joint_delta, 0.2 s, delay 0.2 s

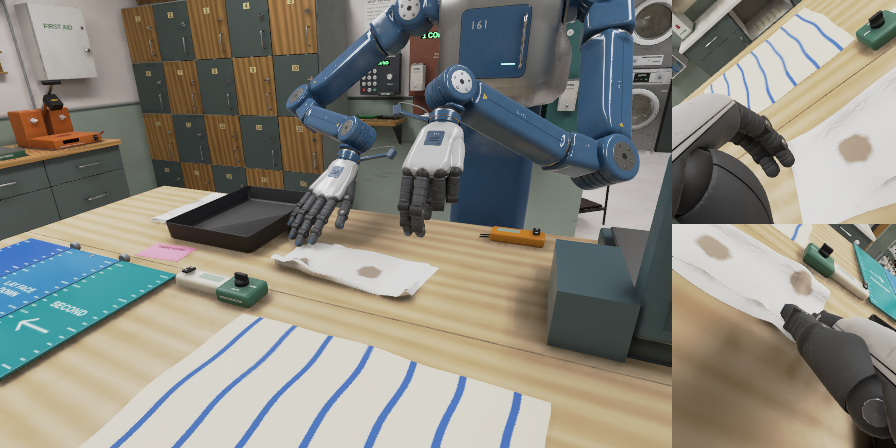R joints 10 56 -44 124 10 -71 69, 558 -307 -14, 0 0 -100, 98 -18 0, 42, tips 78 147 106, 38 204 137, 6 218 144, -25 205 138, -56 174 121. L joints 33 8 -47 105 2 -96 48, 696 -51 111, -1 1 -100, -100 0 1, 70, tips 21 -21 176, 33 -112 178, 9 -112 178, -14 -57 94, -30 -56 85. Torso joints 519. Camera 1476 151 417, -83 -42 -37, -44 90 -4

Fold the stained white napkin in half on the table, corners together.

R493504501507497499504500t500500500i500500501m499499501r500500500l500500500 L500500500500500500500501t500500500i500500500m500499500r500500500l500500500
